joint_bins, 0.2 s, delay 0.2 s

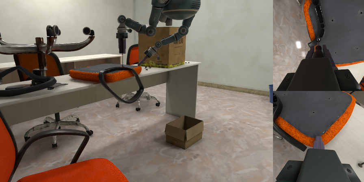R joints 6 -12 -43 56 1 -24 -8, 304 131 832, 46 53 -71, 76 -65 0, 0. L joints 22 -10 51 111 -25 -115 39, 242 353 954, 0 0 -100, 99 15 0, 30. Torso joints 705. Camera -1031 1351 1075, 72 -64 -25, -67 -74 -1

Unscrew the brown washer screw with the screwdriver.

128 128 128 128 128 128 128 0 128 127 129 129 128 129 36 1 128
